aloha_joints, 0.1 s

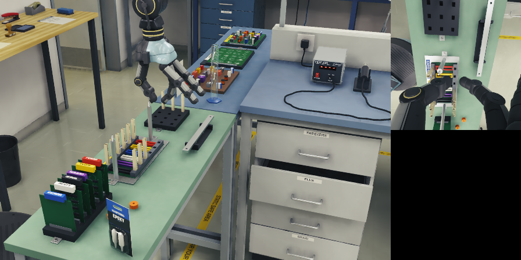R joints 4 31 -21 115 16 34 6, 621 -219 911, 3 -4 -100, 76 -65 5, 13, tips 0 -19 175, 30 124 158, 0 17 178, -30 123 158. Torso joints 485. Camera 258 -1472 1470, 32 83 -46, 93 -36 0
[0.064, 0.548, -0.365, 1.999, 0.285, 0.597, 0.101, 0.09, 0.000, -0.019, 0.175, 0.030, 0.124, 0.158, 0.000, 0.017, 0.178, -0.030, 0.123, 0.158, 0.485]

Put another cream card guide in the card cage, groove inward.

[-0.002, 0.579, -0.356, 1.939, 0.291, 0.646, 0.180, 0.09, 0.000, -0.020, 0.176, 0.030, 0.124, 0.158, 0.000, 0.017, 0.178, -0.030, 0.124, 0.157, 0.485]
